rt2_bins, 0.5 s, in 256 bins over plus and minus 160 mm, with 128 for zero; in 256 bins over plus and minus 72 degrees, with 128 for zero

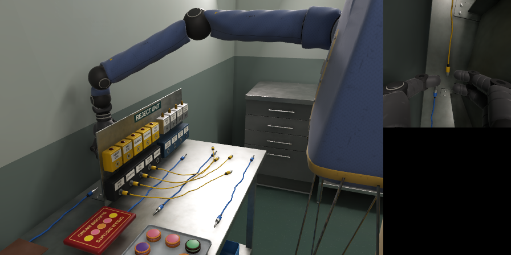R 943 -41 104, -6 2 -100, -99 -11 6, 25, tips 0 -24 159, 15 23 160, -15 23 160. Base. Camera 150 938 689, 37 -86 -35, -92 -39 -2

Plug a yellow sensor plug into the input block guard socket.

0 126 128 85 128 128 128 214 128 128 128 128 128 128 128 128 128 128 128 128
